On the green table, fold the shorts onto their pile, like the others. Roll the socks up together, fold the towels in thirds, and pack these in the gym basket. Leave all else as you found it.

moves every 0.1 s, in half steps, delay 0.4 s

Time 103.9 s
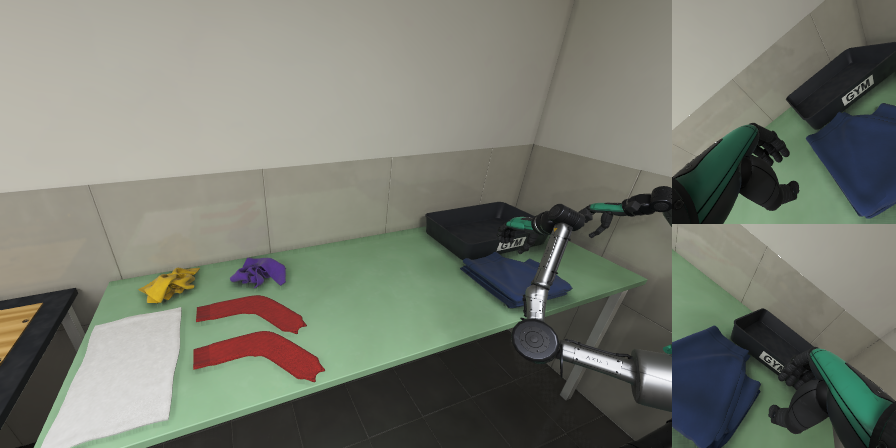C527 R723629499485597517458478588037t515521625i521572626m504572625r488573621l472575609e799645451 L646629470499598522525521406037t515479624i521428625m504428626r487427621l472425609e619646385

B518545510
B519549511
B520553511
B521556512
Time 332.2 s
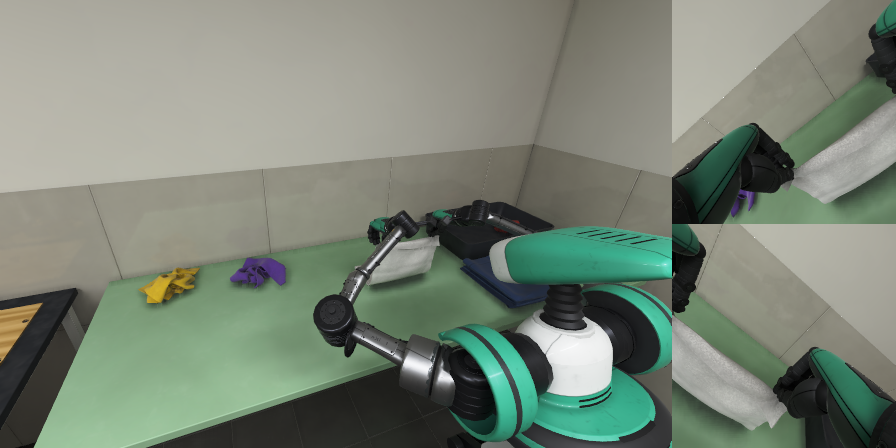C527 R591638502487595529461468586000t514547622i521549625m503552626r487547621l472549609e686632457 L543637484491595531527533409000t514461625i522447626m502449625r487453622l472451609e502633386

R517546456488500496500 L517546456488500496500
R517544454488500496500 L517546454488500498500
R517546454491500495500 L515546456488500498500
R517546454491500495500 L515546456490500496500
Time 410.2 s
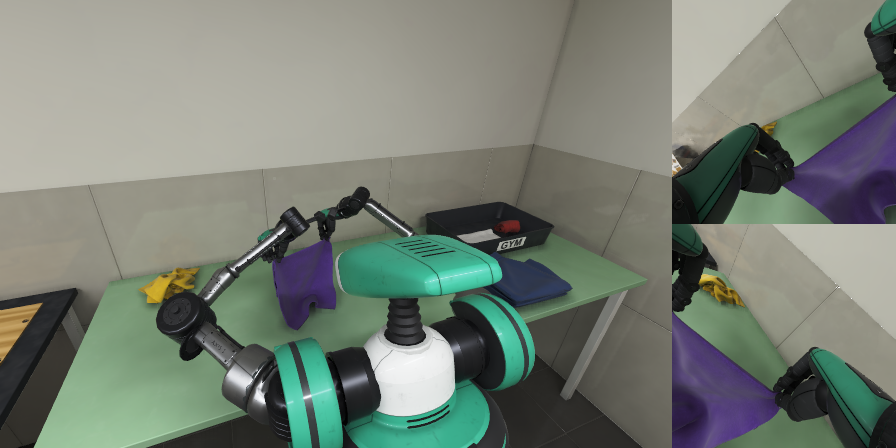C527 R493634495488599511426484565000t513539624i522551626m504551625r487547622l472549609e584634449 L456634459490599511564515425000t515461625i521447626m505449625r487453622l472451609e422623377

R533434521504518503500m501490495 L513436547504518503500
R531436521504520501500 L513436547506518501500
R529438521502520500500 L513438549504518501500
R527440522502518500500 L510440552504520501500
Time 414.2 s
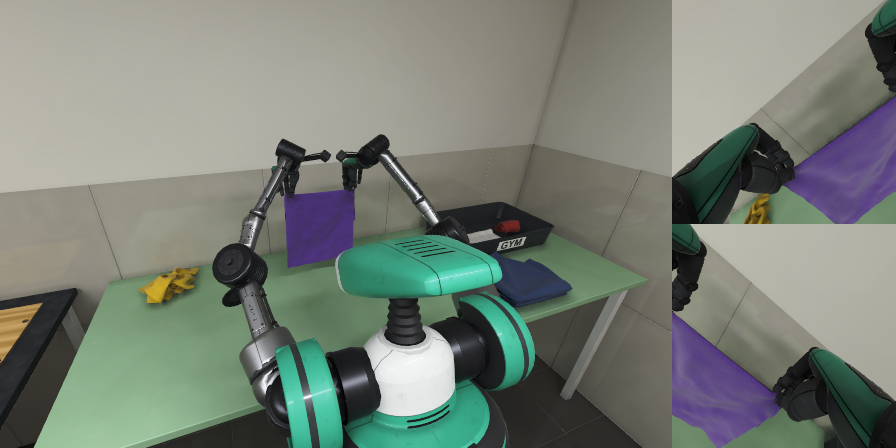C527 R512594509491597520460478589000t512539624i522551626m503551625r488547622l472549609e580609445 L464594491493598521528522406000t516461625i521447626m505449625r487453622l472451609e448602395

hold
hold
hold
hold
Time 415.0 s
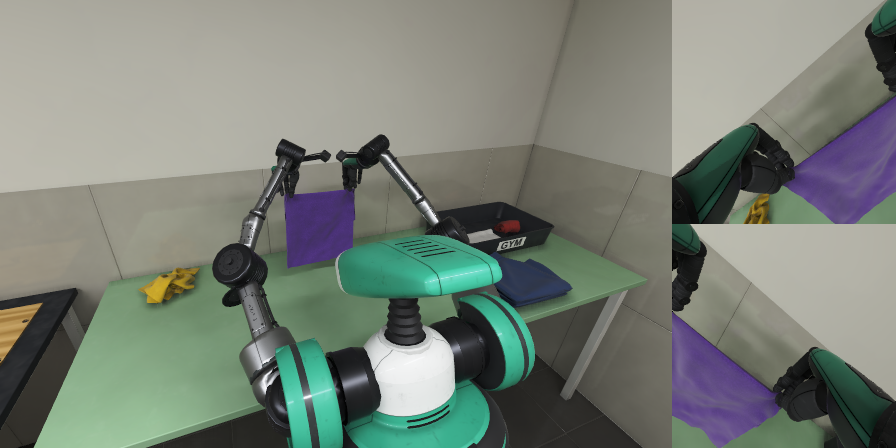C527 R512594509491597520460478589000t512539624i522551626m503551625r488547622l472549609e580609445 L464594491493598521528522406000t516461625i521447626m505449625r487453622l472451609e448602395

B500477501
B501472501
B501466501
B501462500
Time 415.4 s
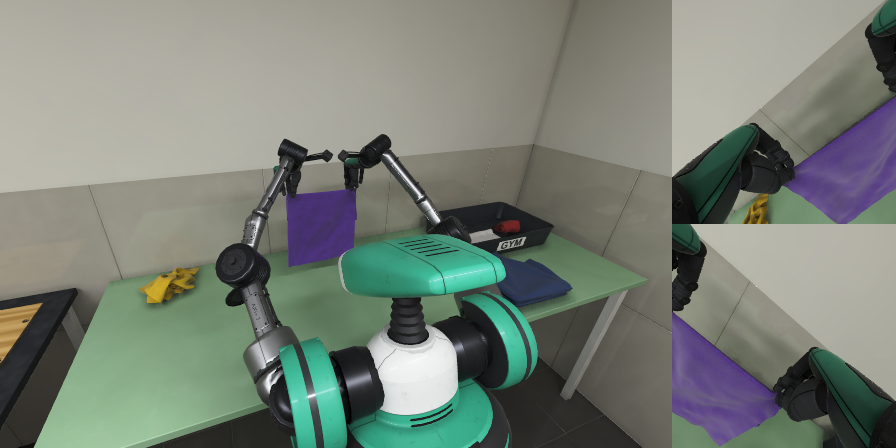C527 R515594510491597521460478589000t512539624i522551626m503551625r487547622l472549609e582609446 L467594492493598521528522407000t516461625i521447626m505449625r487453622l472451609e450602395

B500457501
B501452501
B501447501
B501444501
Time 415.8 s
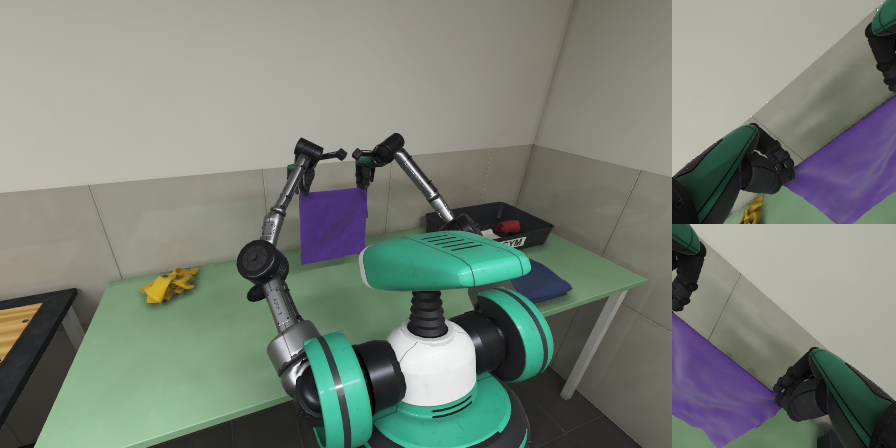C527 R526594515491597520460478589000t512539624i522551626m503551625r487547622l472549609e592609450 L478594497493598521528522407000t516461625i521447626m505449625r487453622l472451609e460602399

B500440501
B501437501
B501433501
B501431502
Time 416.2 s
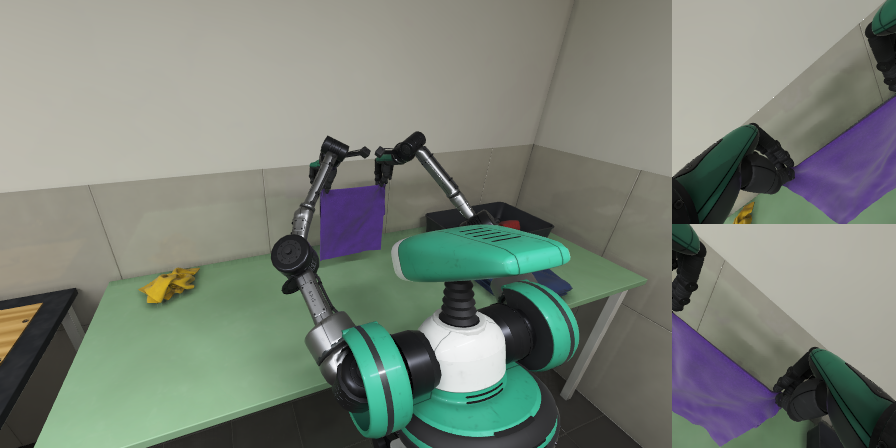C527 R544594522491597521460478589000t512539624i522551626m503551625r488547622l472549609e610609457 L496594504493598521528522407000t516461625i521447626m505449625r487453622l472451609e478602406

B501428502
B501427501
B501425501
B501424502
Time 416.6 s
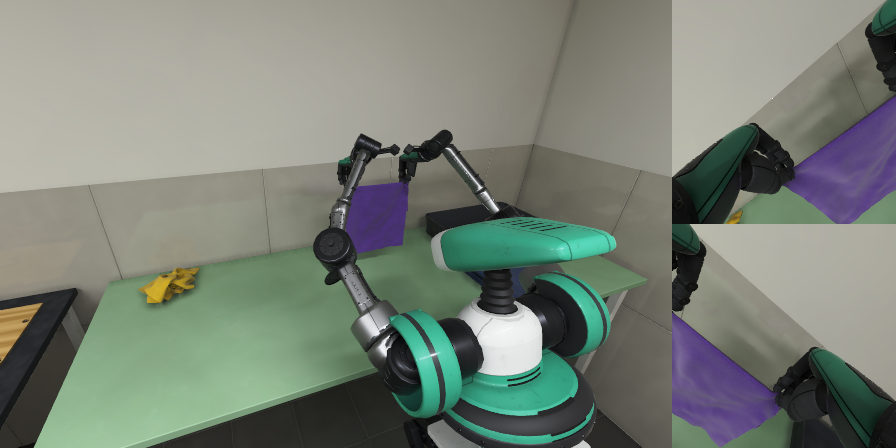C527 R568594531491597520459478589000t512539624i522551626m503551625r488547622l472549609e633609466 L520594513493598521529522407000t516461625i521447626m505449625r487453622l472451609e501602415

B502423502
B501423501
B501423501
B501424501
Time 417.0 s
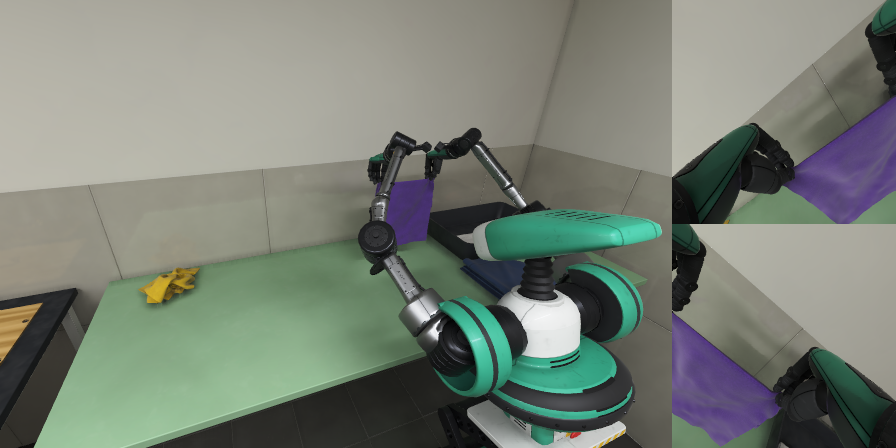C527 R595594542491597520459478588000t512539624i522551626m503551625r488547622l472549609e660609477 L547594523493598521529522407000t515461625i521447626m505449625r487453622l472451609e529602425

B501425502
B501426502
B501428502
B501430501
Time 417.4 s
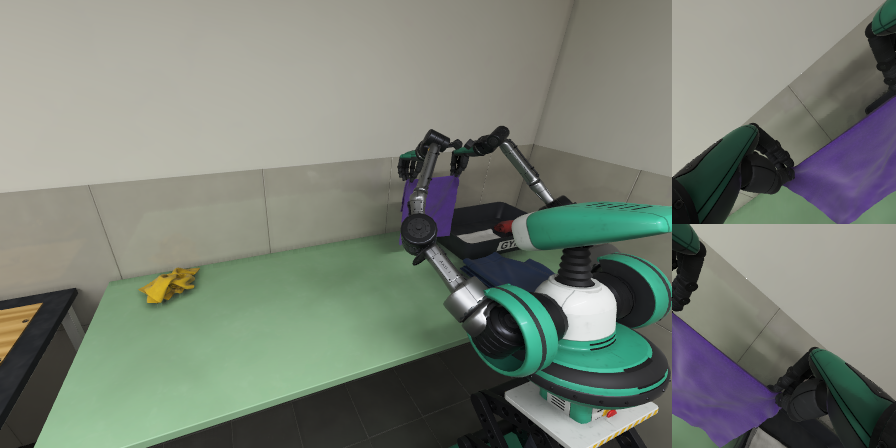C527 R623594554491597520459478588000t512539624i522551626m503551625r488547622l472549609e689609489 L575594535493598521529522407000t515461625i521447626m505449625r487453622l472451609e557602436

B501432501
B501435501
B501439501
B501442501
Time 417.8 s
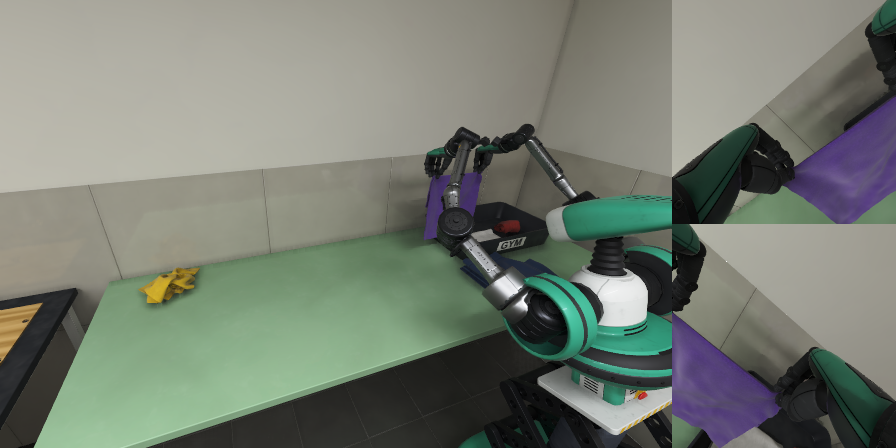C527 R650594564491597520458478588000t512539624i522551626m503551625r487547622l472549609e716609500 L602594545493598521530522407000t515461625i521447626m505449625r487453622l472451609e585602447

B501446501
B501450501
B501455501
B501460501
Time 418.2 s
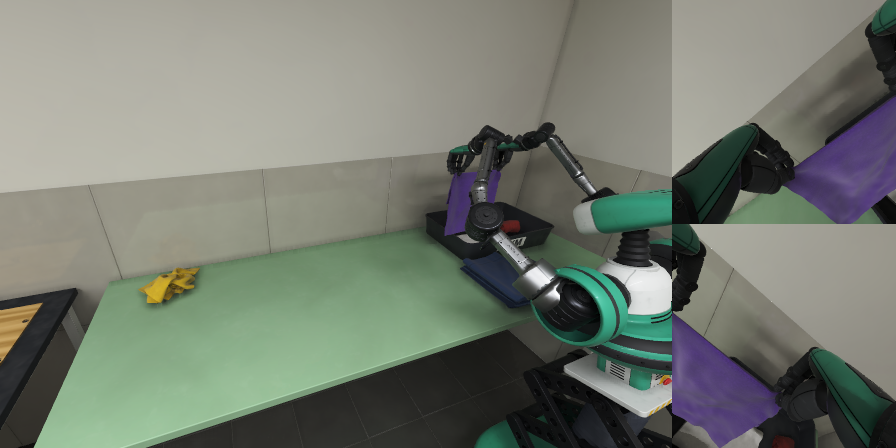C527 R674594574490597520458478588000t512539624i522551626m503551625r487547622l472549609e740609510 L626594555493598521530522407000t515461625i521447626m505449625r487453622l472451609e609602457

B500465500
B500470500
B500475501
B501480501
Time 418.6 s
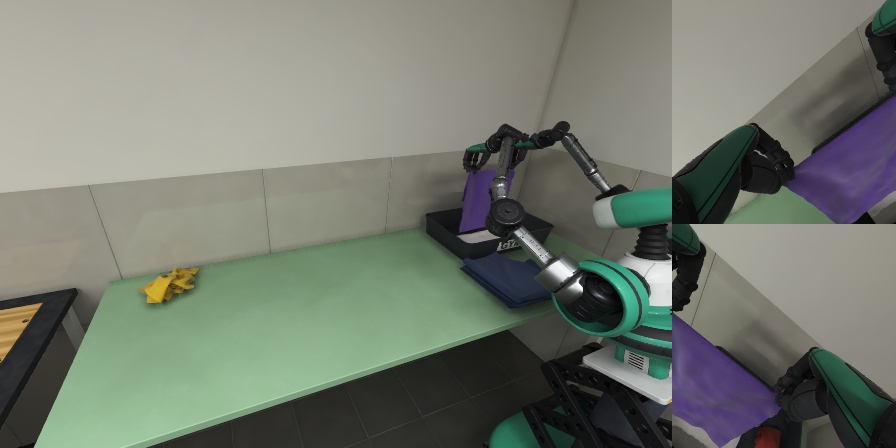C527 R692594582490597520458478588000t512539624i522551626m503551625r488547622l472549609e759609518 L644594562492598521530522407000t515461625i521447626m505449625r487453622l472451609e628602464

B500485500
B500491500
L496500497
hold
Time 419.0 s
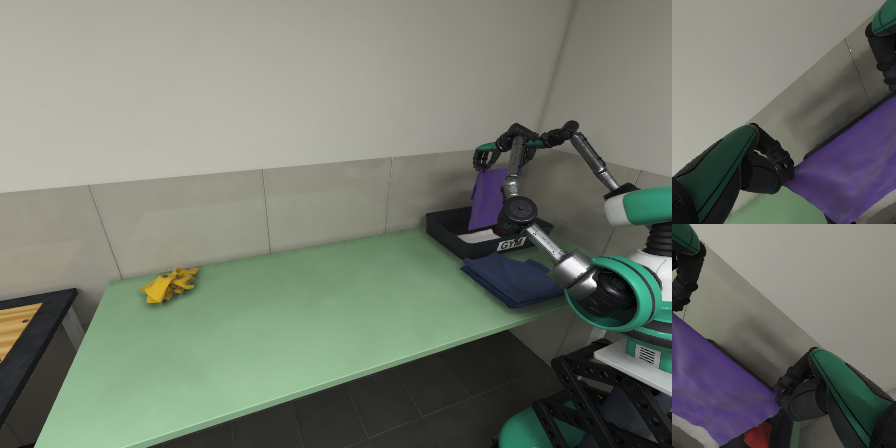C527 R702594586490597520457478588000t512539624i522551626m503551625r488547622l472549609e770609523 L655594567492598521530522407000t515461625i521447626m505449625r487453622l472451609e640602469

hold
hold
hold
hold
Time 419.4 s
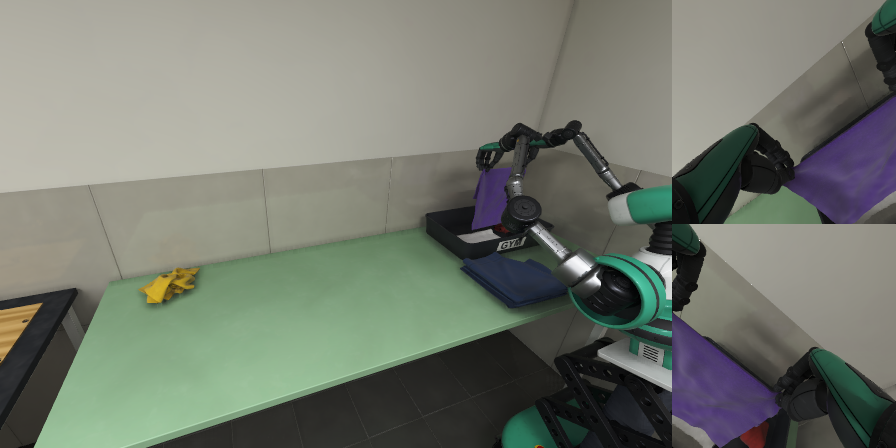C527 R705594587490597520457478588000t512539624i522551626m503551625r487547622l472549609e774609525 L657594568492598521530522407000t515461625i521447626m505449625r487453622l472451609e644602471

hold
hold
hold
hold
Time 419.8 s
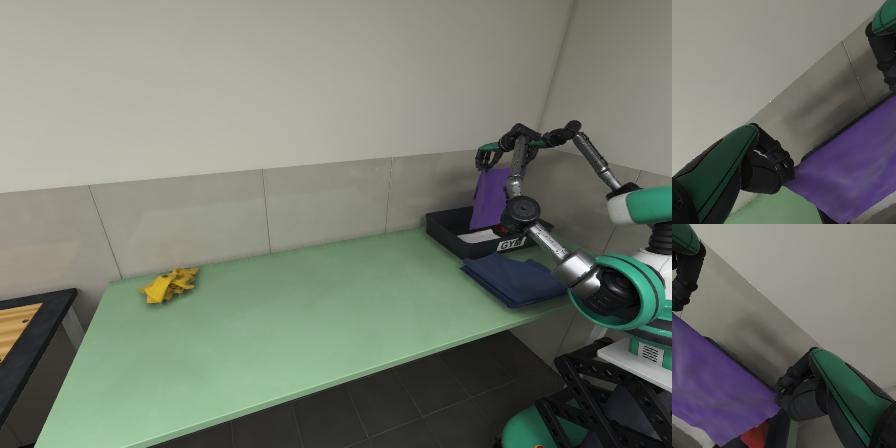C527 R705594587490597520457478588000t512539624i522551626m503551625r488547622l472549609e774609525 L657594568493598521531522407000t515461625i521447626m505449625r487453622l472451609e644602471

hold
hold
hold
hold
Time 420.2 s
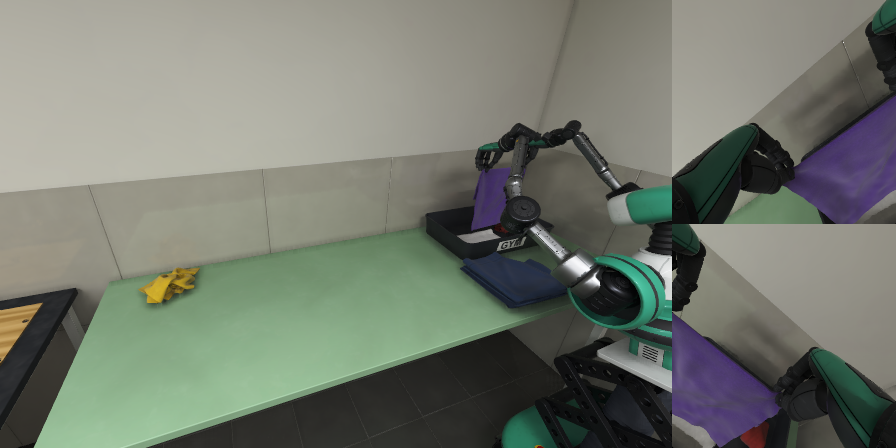C527 R705594587490597520457478588000t512539624i522551626m503551625r488547622l472549609e774609525 L657594568493598521531522407000t515461625i521447626m505449625r487453622l472451609e644602471

hold
hold
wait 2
R497504508502500500500 L496504510
R491510519 L491512521502502500500
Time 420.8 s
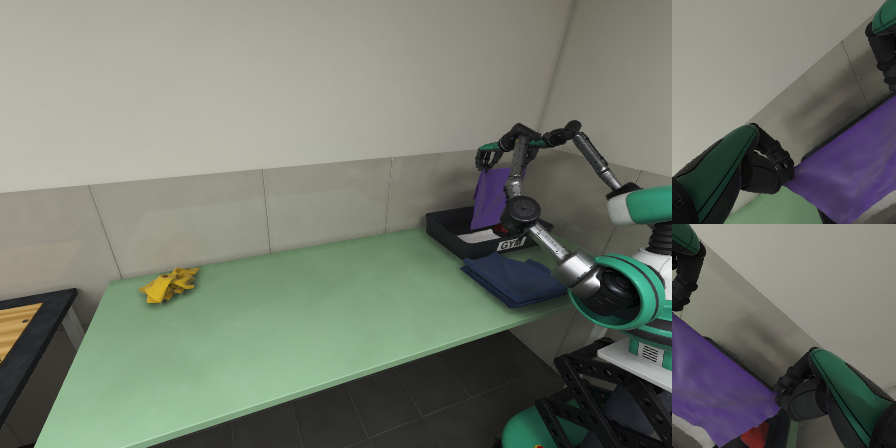C527 R705594587490597520457478588000t512539624i522551626m503551625r488547622l472549609e774609525 L657594568493598521531522407000t515461625i521447626m505449625r487453622l472451609e644602471

R485518532504502501500 L485522534504502501500
R480524539506502503500 L479526543506502501500
R479526543506504503500 L478528549508504503500
R481526544506502503500 L478528549508504503500
R481526542506502503500 L479530547508502501500
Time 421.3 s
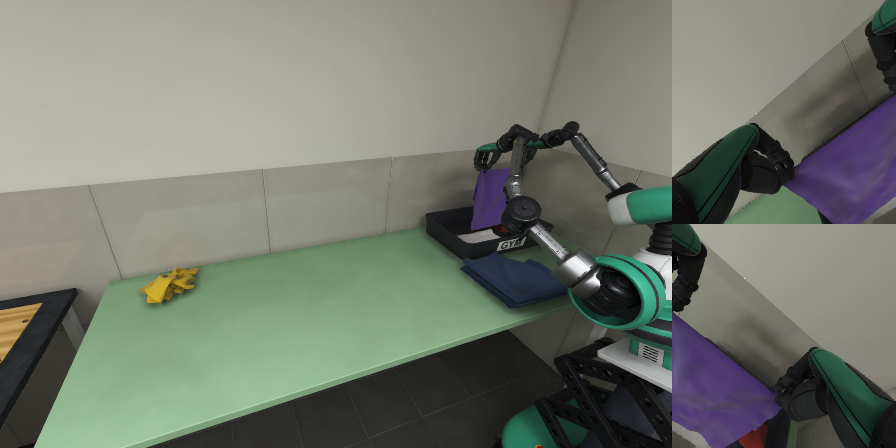C527 R704595590490597521457477588000t512539624i522551626m503551625r488546622l472549609e773609525 L656595570493597521530523407000t515461625i521447626m505449625r487453622l472451609e644603471

R483530542506502503500 L481534546508502501500
R484536540506502503500 L481538544
R484540540508502503500 L484542540506500503500
R486542538508500503500 L486546538508500503500
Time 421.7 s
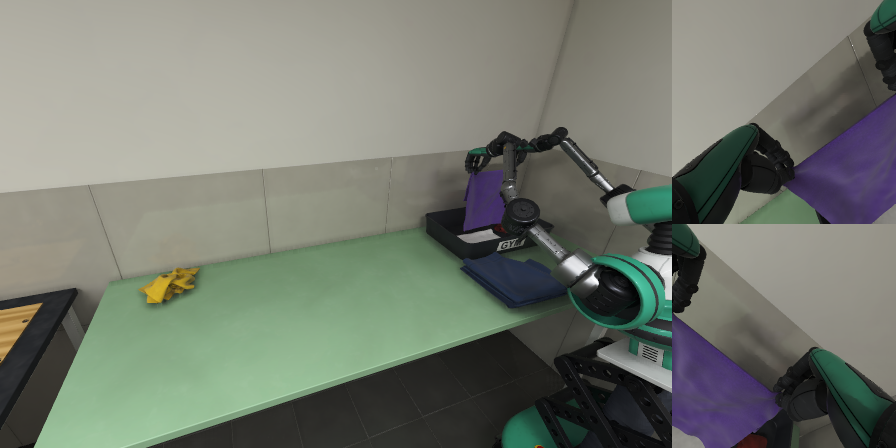C527 R700600599489596525459473587000t512539624i522551626m503551625r488546622l472549609e769611525 L651601580492596526527527408000t515461625i521447626m505449625r487453622l472451609e647606474

R487542534508500503500 L489544535508500501500
R490532525 L490534527506500501500
R494520515504500503500 L494520515
R499506506 L497508506
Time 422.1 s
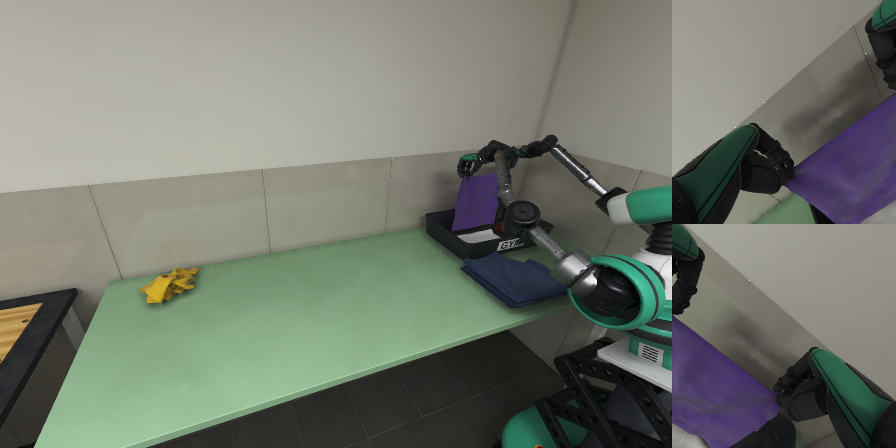C527 R696608607488595529461469587000t512539624i522551626m503551625r488546622l472549609e766614525 L648609589491595530527531409000t515461625i521447626m505449625r487453622l472451609e650609477

hold
hold
hold
hold
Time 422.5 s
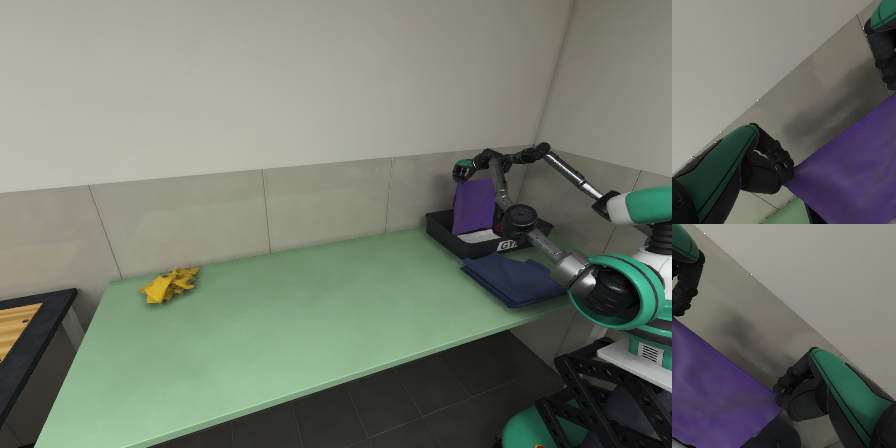C527 R694614612486594531461466586000t512539624i522551626m503551625r488546622l472549609e765617525 L646616594491594532526534410000t515461625i521447626m505449625r487453622l472451609e651613479

R500498500
hold
hold
hold
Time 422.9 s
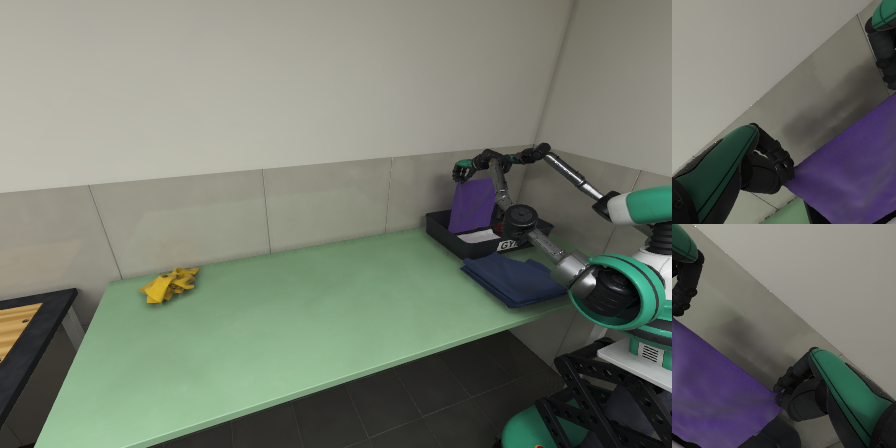C527 R694614612486594531461466586000t512539624i522551626m503551625r488546622l472549609e765618525 L646616595491594533526534410000t515461625i521447626m505449625r487453622l472451609e651613479

hold
hold
hold
hold
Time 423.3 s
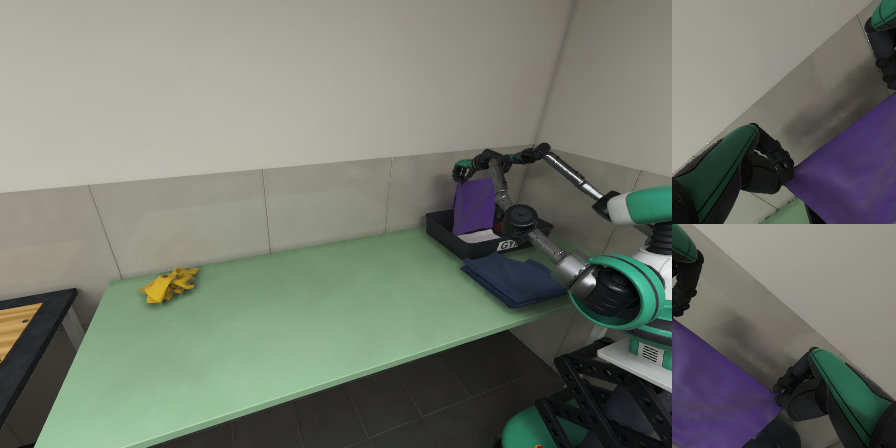C527 R694614612486594531461466586000t512539624i522551626m503551625r488546622l472549609e765618525 L646616594491594533526534410000t515461625i521447626m505449625r487453622l472451609e651613479

hold
hold
hold
hold
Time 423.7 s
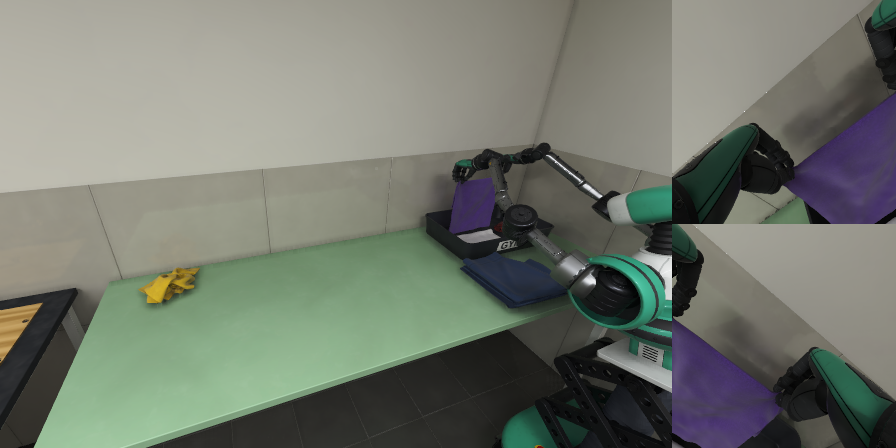C527 R694614612486594531461466586000t512539624i522551626m503551625r488546622l472549609e765618525 L646616595491594533526534410000t515461625i521447626m505449625r487453622l472451609e651613479

hold
hold
hold
hold
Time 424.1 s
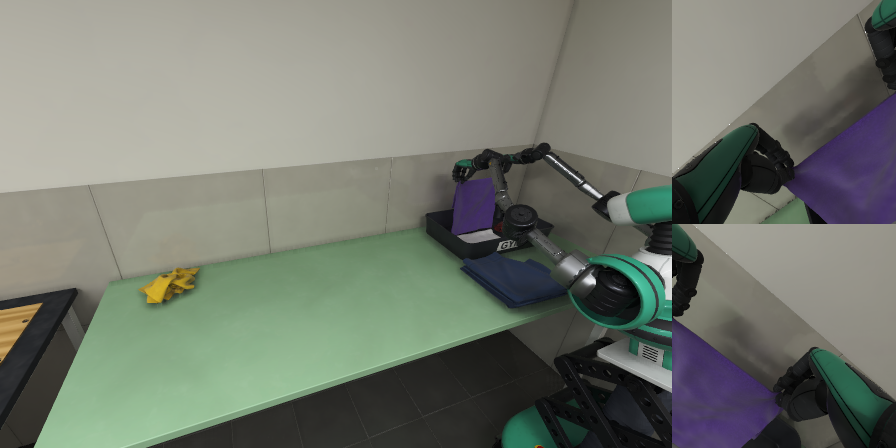C527 R694614612486594531461466586000t512539624i522551626m503551625r488546622l472549609e765618525 L646616595491594533526534410000t515461625i521447626m505449625r487453622l472451609e651613479

hold
hold
hold
hold
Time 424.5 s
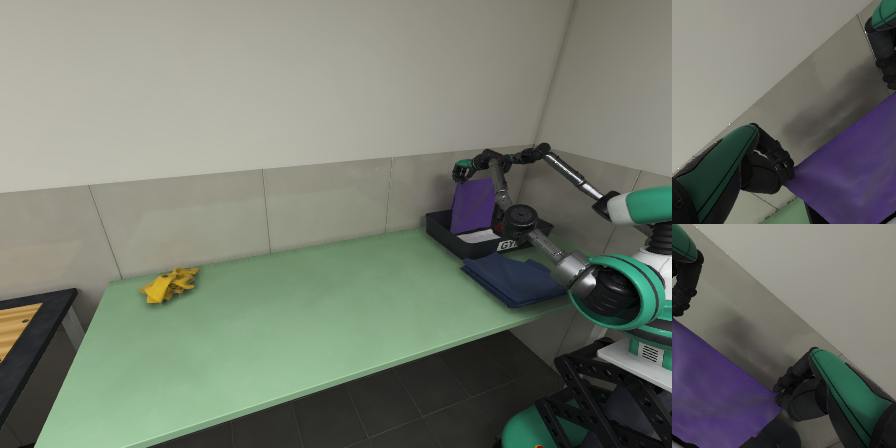C527 R694614612486594531461466586000t512539624i522551626m503551625r488546622l472549609e765618525 L646616594491594533526534410000t515461625i521447626m505449625r487453622l472451609e651613479

hold
hold
R500506500 L500506500
R500514500 L500514498
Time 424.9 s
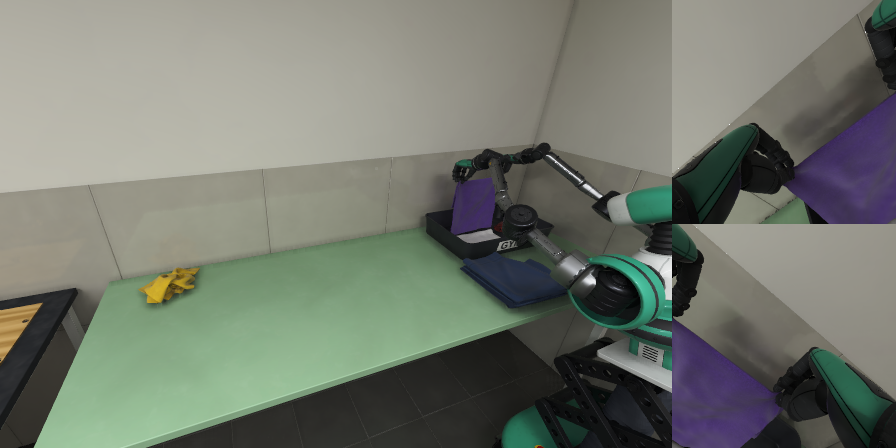C527 R694614612486594531461466586000t512539624i522551626m503551625r488546622l472549609e765618525 L646616595491594533526534410000t515461625i521447626m505449625r487453622l472451609e651613479

R503524496498500500500 L503524496
R505528493 L503528492
R509524483498500500500 L507524483e465518489
R510520475498500500500 L510518475498500500500e464512482
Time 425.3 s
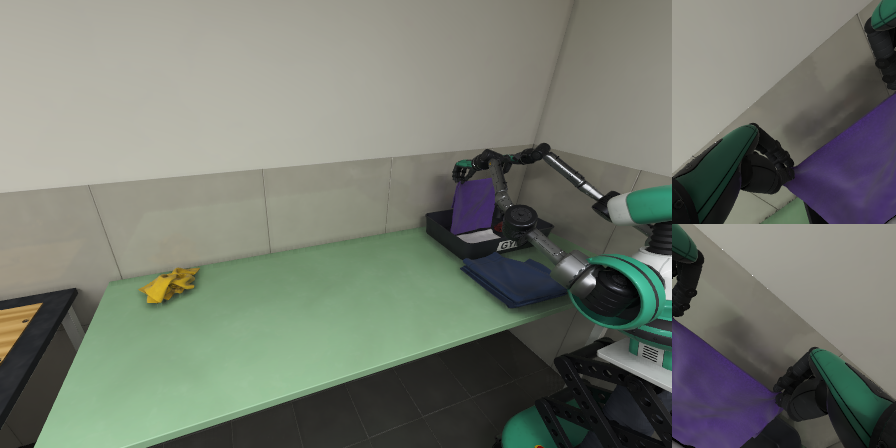C527 R694615612486594531461466586000t512539624i522551626m503551625r488546622l472549609e765618525 L646617595491594533526534410000t515461625i521447626m505449625r487453622l472451609e651614479

R511516471496500499500 L511516471496500499500e468508483
R511518471494500497500e525510506 L511518471494500499500
R510522475494500497500 L508522473494500497500
R510524477494500497500 L508524477494500497500
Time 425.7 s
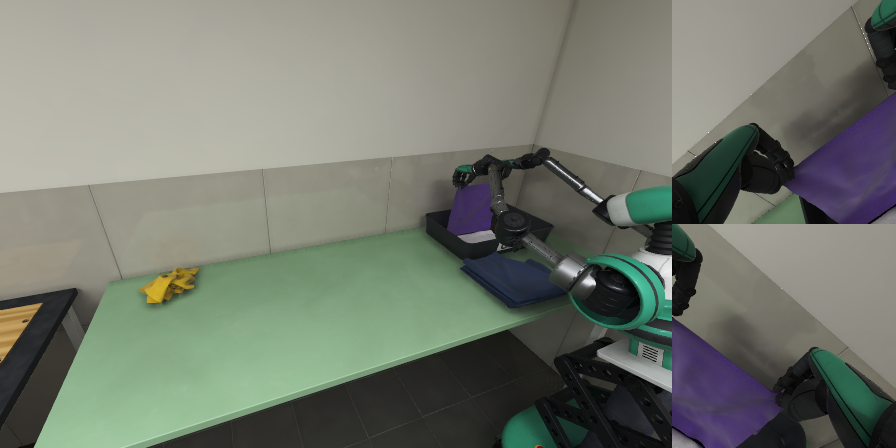C527 R695620610486594530461467586000t512539624i522551626m503551625r488546622l472549609e769622527 L647622592490594533527534410000t515461625i521447626m505449625r487453622l472451609e645618478

R510526477494500497500 L508524477494500497500
R510522477494500497500 L510524477494502499500
R510524477494500499500 L510524477494502499500
R508524477494500499500 L508526477494500499500
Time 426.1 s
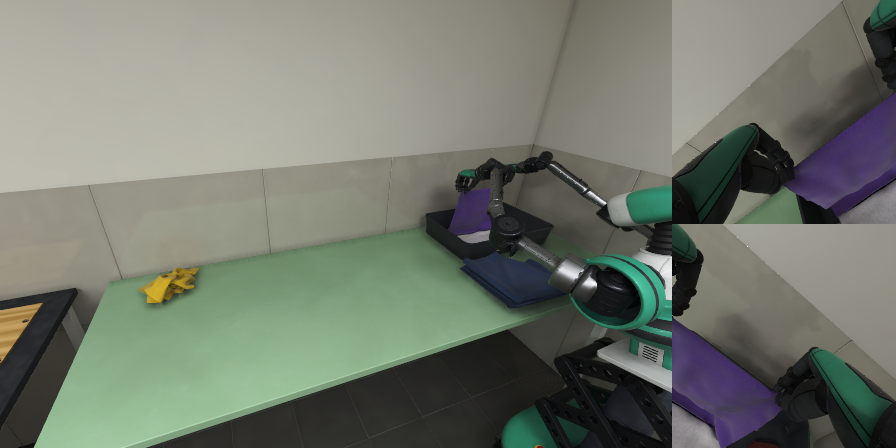C527 R697624605488595528461470587000t512539624i522551626m503551625r488546622l472549609e774626528 L649626587491595530527531409000t515461625i521447626m505449625r487453622l472451609e639620474

R510524477494500497500 L508524477494500499500
R508524477494500497500 L508524477494500499500
R510524477494500497500 L508524477494500497500
R510526477494500497500 L508524477494500497500
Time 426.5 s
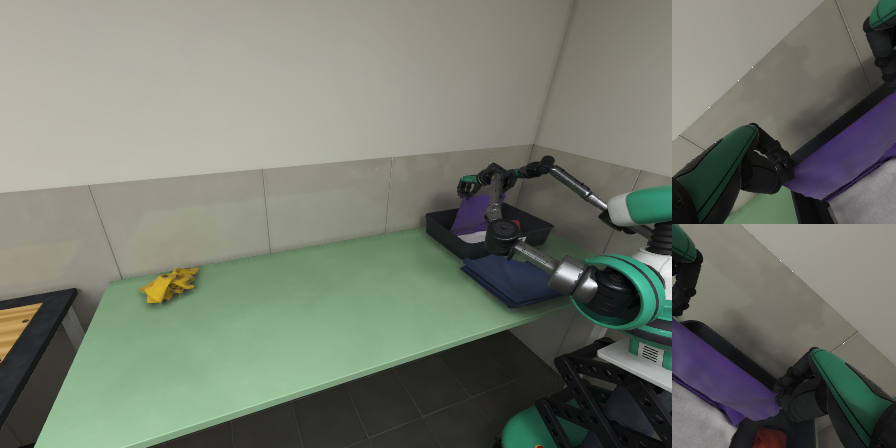C527 R699630600489596524461473588000t512539624i522551626m503551625r488546622l472549609e778629529 L651631582492596526527527408000t515461625i521447626m505449625r487453622l472451609e635623472

R510524477494500497500 L508524477494500499500
R510524477494500497500 L510524477494500499500
R510524477 L508526477494500499500
R508524477496500497500 L508524477494500499500
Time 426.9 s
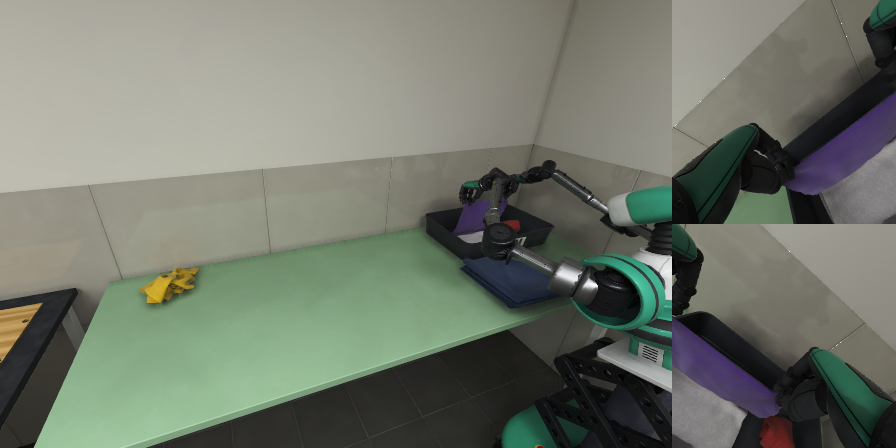C527 R701635596491597521460477589000t512539624i522551626m503551625r488546622l472549609e782633529 L652637578494597523527524407000t515461625i521447626m505449625r487453622l472451609e632626470

R510524477494500497500 L510524477494500497500
R508524477 L508524477
R510524477496500499500e520508499 L508524477496500499500e488506486
R510526477494500497500 L508524477494500499500e488504486
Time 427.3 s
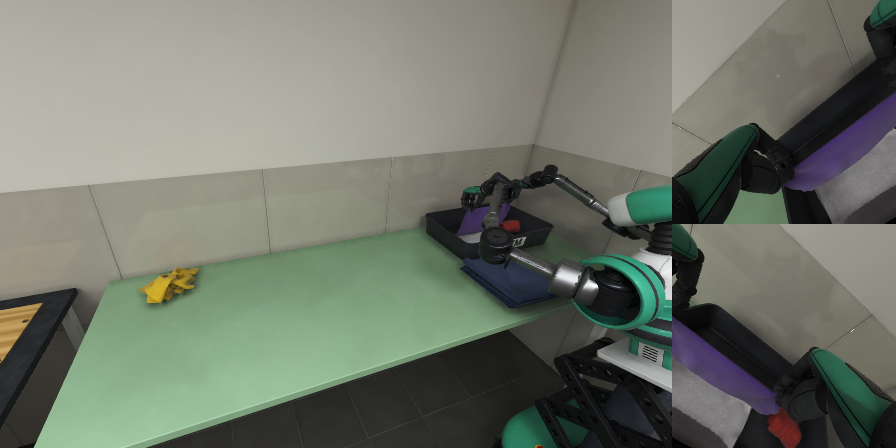C527 R702640591492598518460480590000t512539624i522551626m503551625r488546622l472549609e785636529 L654642573494598519527520406000t515461625i521447626m505449625r487453622l472451609e630628468

R510524475 L510524477
R510526475494500497500 L510526477494500499500
R510524477 L508526477494500499500
R507524479496500499500 L508524477
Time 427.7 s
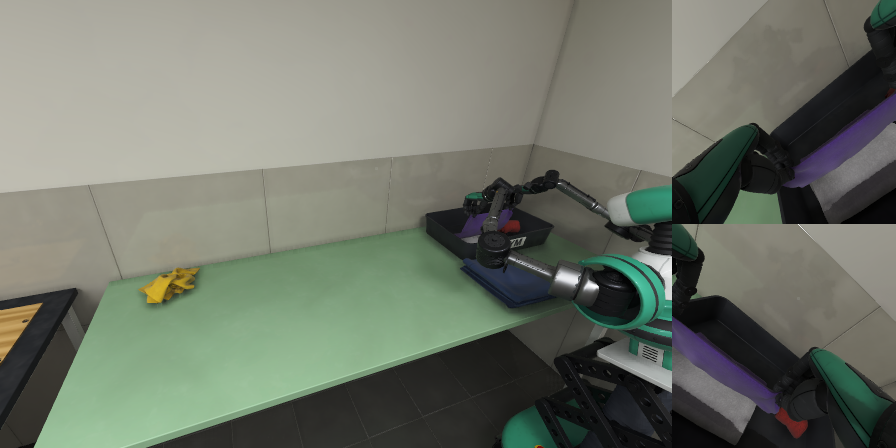C527 R704645586493599515460483590000t512539624i522551626m503551625r488546622l472549609e788639529 L656647568495599516528517405000t515461625i521447626m505449625r487453622l472451609e627631465

R510524477496500497500 L508524477496500497500
R510524477494500497500 L507522479496500499500
R507516483 L507516483496500499500
R504510490 L506512489
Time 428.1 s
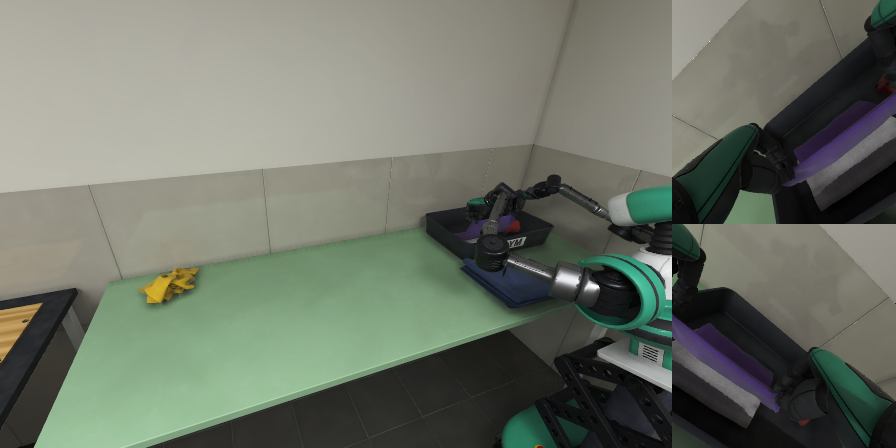C527 R706651581494599512460487591000t512539624i522551626m503551625r488546622l472549609e792641528 L657652564496599513528513405000t515461625i521447626m505449625r487453622l472451609e625632463

R503504496
hold
hold
hold
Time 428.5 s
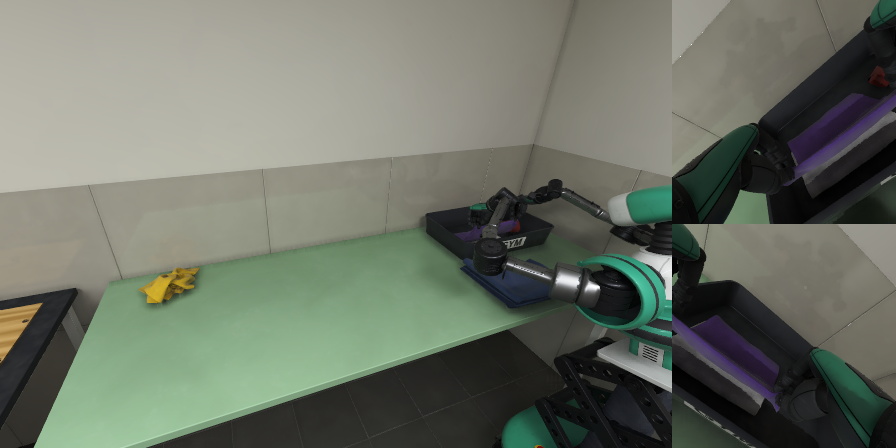C527 R707655577496599510460489591000t512539624i522551626m503551625r488546622l472549609e794643528 L659657560497599511528511405000t515461625i521447626m505449625r487453622l472451609e623635461

hold
R497498506 L497498506498500500500
R494500515498498500500 L494498515
R492500525 L490498525498500500500
R489500533498500498500 L487500532496502499500
R487504534498500498500 L487504534
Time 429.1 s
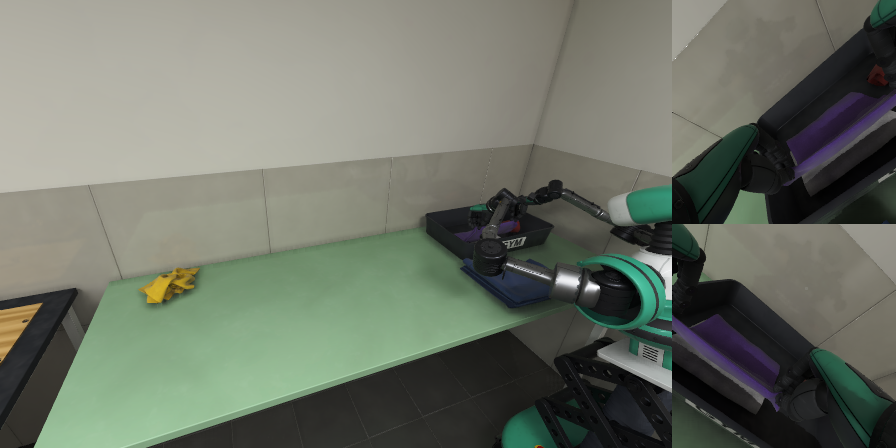C527 R707655577496599510460490591000t512539624i522551626m503551625r488546622l472549609e794644528 L659657559497599510528511405000t515461625i521447626m505449625r487453622l472451609e623635461

R487510534 L487508534
R489516533 L487514530
R489518531500500500500 L488518528500500500500
R489522529 L490522527
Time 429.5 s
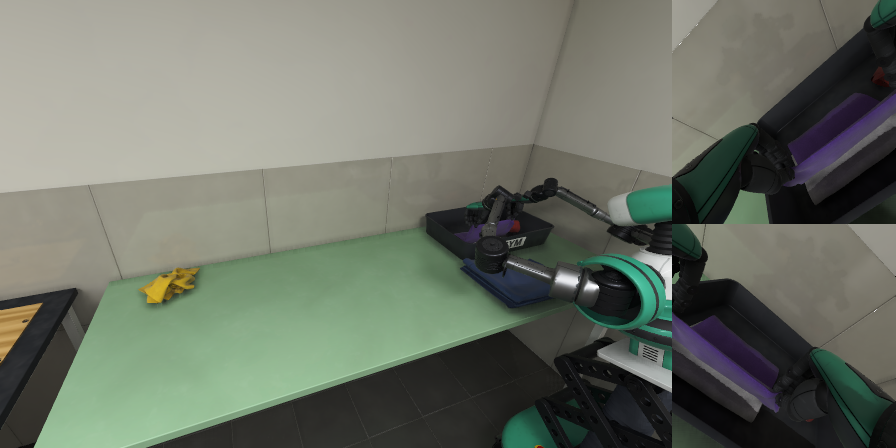C527 R705656583497600508459491591000t512539624i522551626m503551625r488546622l472549609e791643528 L657657565497600508527508404000t515461625i521447626m505449625r487453622l472451609e626634464

R490524527498500500500 L490524527498498500500
R490526527 L490524527e516500515
R490526527 L490524527498500500500e516498515
R490524527500500500500 L490522527
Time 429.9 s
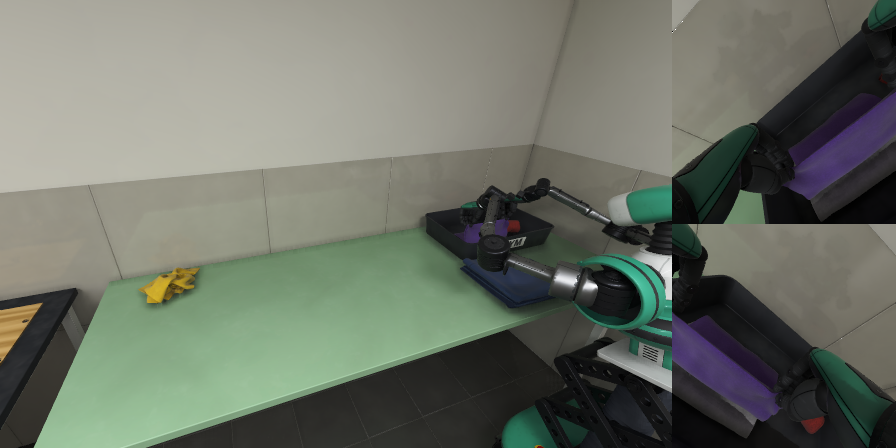C527 R703659589497600507459493591000t512539624i522551626m503551625r488546622l472549609e786643528 L655660571498600507527507404000t515461625i521447626m505449625r487453622l472451609e629635467

R490524527498500498500 L490524527
R489524529 L490524527498500500500
R490526527 L490524527
R490526527498500500500 L490524525
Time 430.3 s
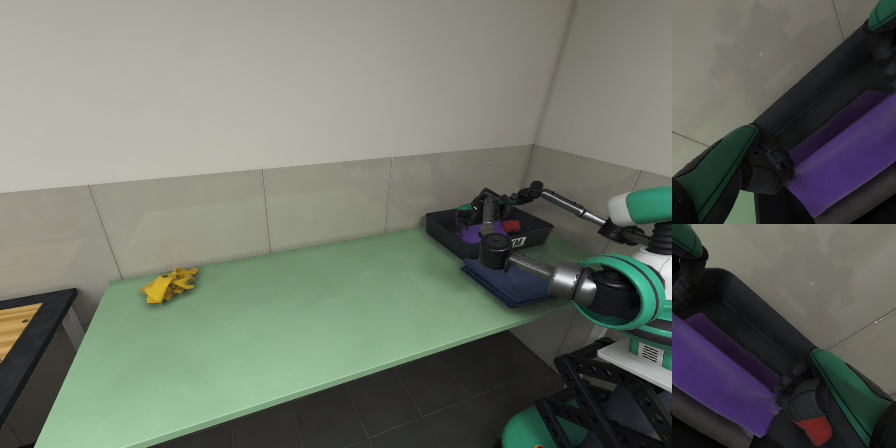C527 R701665595497600506459494591000t512539624i522551626m503551625r488546622l472549609e782644528 L653665577498600505528506404000t515461625i521447626m505450625r487453622l472451609e633635470

R492526527 L492524525500500498500
R490524527 L490524525498500500500
R490526525500500500500 L490524525498500500500
R492528525498500500500 L490524525
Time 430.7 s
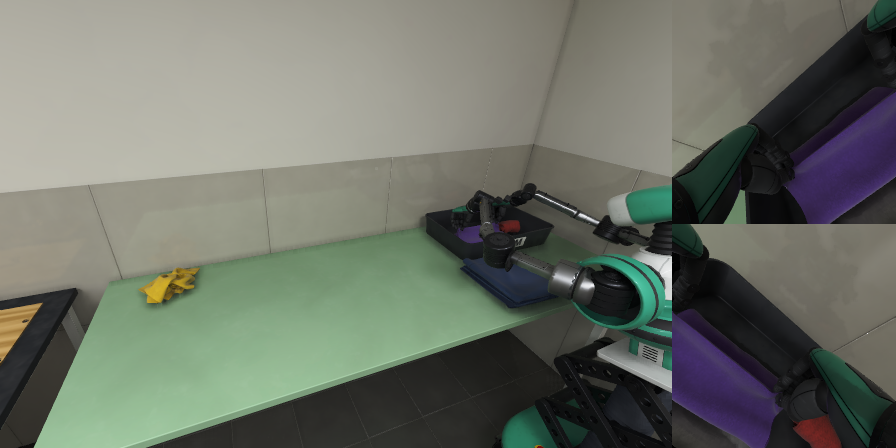C527 R699670601498600504458495591000t512539624i522551626m503551625r488546622l472549609e777644528 L650671582498600504527504404000t515461625i521447626m505450625r487453622l472451609e637636474

R492528525 L490524527498500500500
R490526527 L490524527
R490524525500502498500 L492524525
R493518519 L493518517500500500500
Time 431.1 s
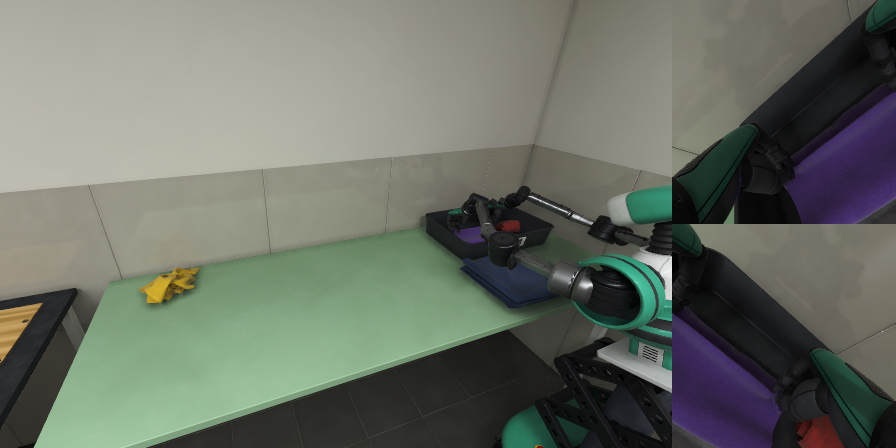C527 R697675606499600503458497591000t512539624i522551626m503551625r488546622l472549609e771644527 L649676587499600503527503404000t515461625i521447626m505450625r487453622l472451609e643637478

R496510512500500498500 L496510510
L497502504
R500502500500500500500 L500500502
R500500500
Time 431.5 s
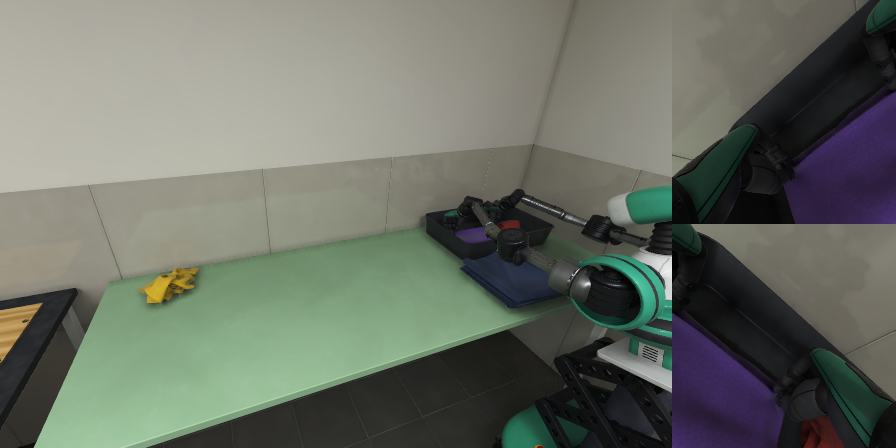C527 R695681611499600501459499591000t512539624i522551626m503551625r488546622l472549609e763642526 L647681593500600501527501404000t515461625i521447626m505450625r487453622l472451609e653637483

hold
hold
R500500500t507531485i497480491m502493496r500503500l500501500 L498500500t504466482i498519491m499508495r500498500l500498500
R500500502t505513494i499495497m501503499r500507500l498509501 Lt502484492i499505496m499497498r499489501l499493501
